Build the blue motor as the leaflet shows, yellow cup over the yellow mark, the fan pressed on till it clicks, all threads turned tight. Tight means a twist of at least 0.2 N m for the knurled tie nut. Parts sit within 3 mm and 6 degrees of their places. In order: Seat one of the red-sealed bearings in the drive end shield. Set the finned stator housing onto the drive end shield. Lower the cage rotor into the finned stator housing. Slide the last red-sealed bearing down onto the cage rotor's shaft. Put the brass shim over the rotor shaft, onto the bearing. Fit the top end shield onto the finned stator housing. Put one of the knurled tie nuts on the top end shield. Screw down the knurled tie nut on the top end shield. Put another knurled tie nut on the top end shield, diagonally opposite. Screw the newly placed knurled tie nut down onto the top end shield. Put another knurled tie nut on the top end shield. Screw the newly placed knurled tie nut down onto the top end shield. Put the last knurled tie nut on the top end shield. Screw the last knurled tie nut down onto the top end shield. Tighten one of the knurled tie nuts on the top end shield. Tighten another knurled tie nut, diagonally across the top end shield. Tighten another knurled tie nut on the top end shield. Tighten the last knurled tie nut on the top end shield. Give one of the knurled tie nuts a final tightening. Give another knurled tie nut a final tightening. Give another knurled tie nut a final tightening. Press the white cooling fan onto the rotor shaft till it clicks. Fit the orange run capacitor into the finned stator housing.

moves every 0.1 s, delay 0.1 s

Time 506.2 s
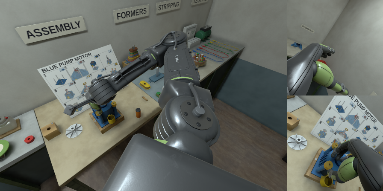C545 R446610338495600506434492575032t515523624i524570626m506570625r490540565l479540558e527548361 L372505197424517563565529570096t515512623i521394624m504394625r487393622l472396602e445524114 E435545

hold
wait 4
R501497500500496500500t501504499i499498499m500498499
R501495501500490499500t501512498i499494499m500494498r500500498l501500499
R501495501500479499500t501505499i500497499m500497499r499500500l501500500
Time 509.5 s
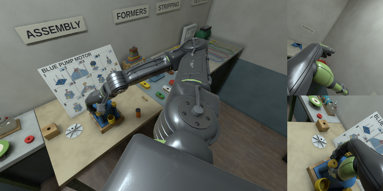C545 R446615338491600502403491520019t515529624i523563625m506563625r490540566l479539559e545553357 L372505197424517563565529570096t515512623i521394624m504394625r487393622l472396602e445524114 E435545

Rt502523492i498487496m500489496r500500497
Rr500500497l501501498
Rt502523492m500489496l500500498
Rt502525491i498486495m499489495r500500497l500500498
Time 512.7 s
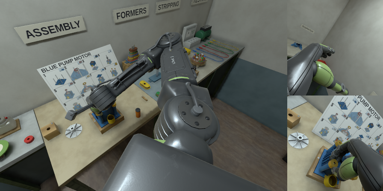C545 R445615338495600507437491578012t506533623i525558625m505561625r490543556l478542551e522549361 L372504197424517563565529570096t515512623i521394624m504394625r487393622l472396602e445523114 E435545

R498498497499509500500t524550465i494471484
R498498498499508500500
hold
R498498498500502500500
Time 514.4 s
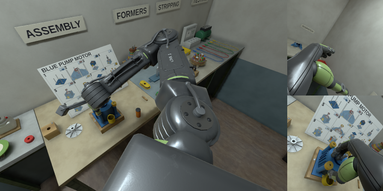C545 R446610338496600508446491583033t513522624i524571625m506571625r490540562l479539557e519546361 L372504197424517563565529570096t515512623i521394624m504394625r487393622l472396602e445523114 E435545

Rr500500502
Rr500500502
Rt501501500
Rr500500501
hold
Rt500498500i500502501m500502500
R499495499501499501500
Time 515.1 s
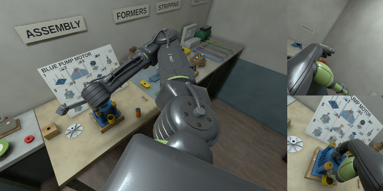C545 R446609338496600508446491584032t515523625i524571625m506570625r491541566l479539559e520546361 L372504197424517563565529570096t515512623i521394624m504394625r487393622l472396602e445523114 E435545

R495492499502497502500
R485495498505491506500
R474503496508484509500
R463516495509479509500
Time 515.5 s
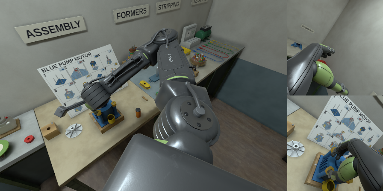C545 R439608338486598514436481575036t515521625i524573626m506572625r491541566l479539559e518547361 L372504197424516563565529570096t515512623i521394624m504394625r487393622l472396602e445523114 E435545

R455526494507475507500
R450530494502473499500e472503498
R449531495497473491500e464496495
R453530497493476486500e459493492
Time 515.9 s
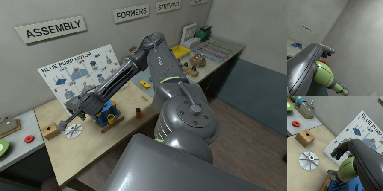C545 R420619335481597513416477549036t515521625i524573626m506572625r491541566l479539559e510550361 L372504197424517563565529570096t515512623i521394624m504394625r487393622l472396602e445523114 E435545

R463530497492481485500e461497491
R476523498494488489500e473504493
R489517499497495495500
R498509500498498498500
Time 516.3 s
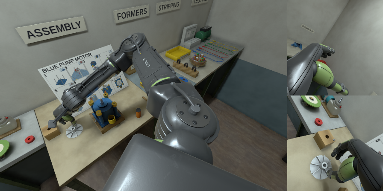C545 R407631333498600501404497528036t515521625i524573626m506572625r491541566l479539559e495549357 L372505197425517563565529570096t515512623i521394624m504394625r487393622l472396602e446523114 E435545

hold
hold
hold
R500504500
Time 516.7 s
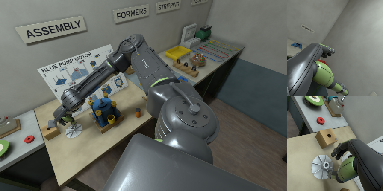C545 R407632333499600500404499527036t515521625i524573626m506572625r491541566l479539559e493550357 L373504197424516563565529570096t515512623i521394624m504394625r487393622l472396602e445524114 E435545

R500510499
R500517499
R500521499
R501518500
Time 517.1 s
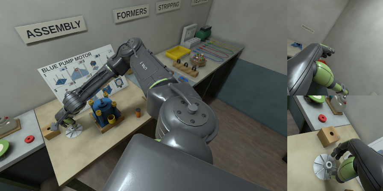C545 R406638333499600500404499527036t515521625i524573626m506572625r491541566l479539559e492553356 L372504197424517563565529570096t515512623i521394624m504394625r487393622l472396602e445523114 E435545

R501512500
R501506500
hold
R501499500
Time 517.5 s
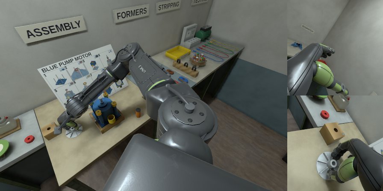C545 R406643333498600500404499527036t515521625i524572626m506572625r491541566l479539559e490557356 L373504197424517563565529570096t515512623i521394624m504394625r487393622l472396602e445523114 E435545

hold
Rt500507500i500493500m500495500
hold
Ri500493500m500495500
Rt500506500i500493500m500495500
Rt500500499i500493499m500495500
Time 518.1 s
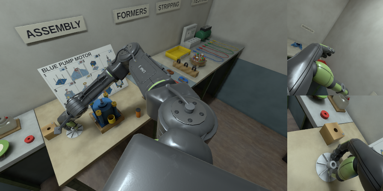C545 R406643333498600500404499527025t515527625i524566626m506567625r491541566l479539559e490557356 L373504197424517563565529570096t515512623i521394624m504394625r487393622l472396602e445524114 E435545

Ri500492499m500495500
Ri500493500m500495500
Rt500499500m500495500
Rt500499500m500495500
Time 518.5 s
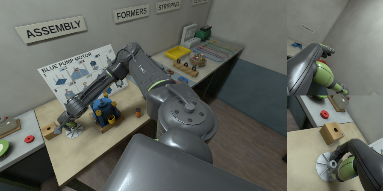C545 R406643333498600500404499527018t515527624i524558626m506561625r491541566l479539559e490557356 L372504197424517563565529570096t515512623i521394624m504394625r487393622l472396602e445523114 E435545

Ri499500499m500495500
Rt501502500i499497499m500499500
Rt501511498i499494498m500497498r499500499l500500499
Rt502519495i498490497m499494496r499500497l500500498
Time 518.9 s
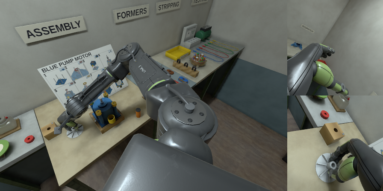C545 R406643333499600500404499527016t515525624i524556626m507557626r491541566l479539559e490557356 L373504197424517563565529570096t515512623i521394624m504394625r487393622l472396602e445523114 E435545

Rt502523493i498488496m499491495l501500497
Rt501515496i498492497m499494497r500500497
Ri498492497r500500497l501501497
hold
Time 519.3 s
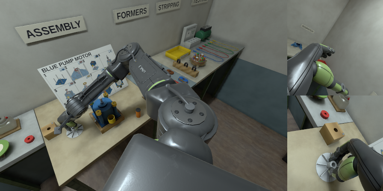C545 R406643333499600500404499527012t514528624i524554626m506557625r490541563l479539557e490557356 L373504197424517563565529570096t515512623i521394624m504394625r487393622l472396602e445523114 E435545

Rr500500497l500500498
Rt503515496r500501497l500500498
hold
hold
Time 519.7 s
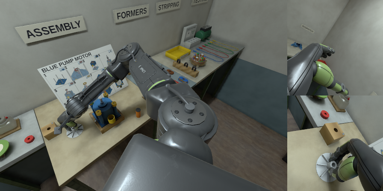C545 R406643333499600500404499527013t514528624i524554626m506557625r490541559l479540553e490557356 L373504197424517563565529570096t515512623i521394624m504394625r487393622l472396602e445523114 E435545

Rm500495498r500501498l500501498
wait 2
R501490500r500501499l500501499
R501479500e503485502
R501462500e507476502
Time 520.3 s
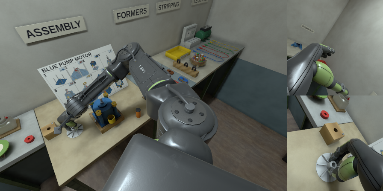C545 R406642333499600500404499527013t514528624i524555626m506557625r490542557l478541551e491556356 L373504197424517563565529570096t515512623i521394624m504394625r487393622l472396602e445523114 E435545

R502448501e511470503
R505441502i498490496e516467503
R511443504500498500500t503518495i497489496m500493497
R523452510500496500500t503520494i497488495
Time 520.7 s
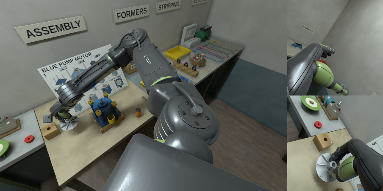C545 R407622334498600500404498527013t514528624i524554626m506557625r490543556l478541551e496544357 L373504197424516563565529570096t515512623i521394624m504394625r487393622l472396602e446523114 E435545

R535461517500495500500t503521494m500492497
R546468522500494500500m500492496
R552472525500493499500
R553474525500493499500
